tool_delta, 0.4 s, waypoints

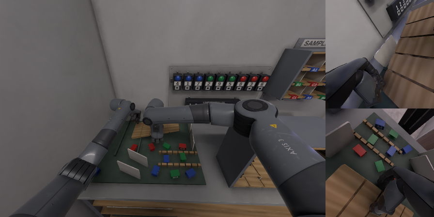R -18 487 480, 1 75 67, -1 67 -75, 60, tips 17 9 124, 27 85 125, 6 85 125, -16 85 121. L -184 509 607, 1 100 0, -47 0 -88, 0, tips 24 -44 81, 23 -44 123, 6 -44 75, -13 -40 67. Base. Head -2 33. Camera 550, 0 54 84, 100 0 0

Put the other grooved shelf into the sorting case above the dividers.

R500500501500500500501t500500500i500500500m500500500r500500500 L501501507499500500500t500500500i501492502m500500500r500500500 B500500500
